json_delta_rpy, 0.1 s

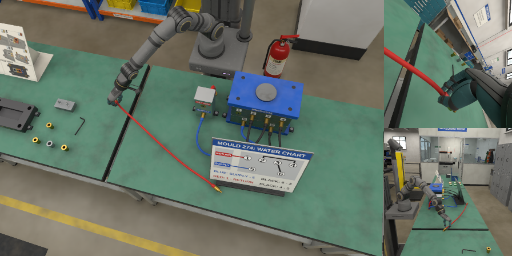R 515 -374 66, -4 -19 -98, 80 -60 9, 9, tips 14 26 104, 20 46 105, 4 49 106. Base. Camera 1055 246 1268, -38 -17 -91, -26 96 -7

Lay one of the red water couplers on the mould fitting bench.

{"arm": {"position": {"x": -20.4, "y": -11.3, "z": -1.4}, "rotation": {"roll": 0.0, "pitch": -0.1, "yaw": -1.8}, "grip": 0.00, "thumb": {"thumb_x": 0.4, "thumb_y": 1.1, "thumb_z": -0.3}}}
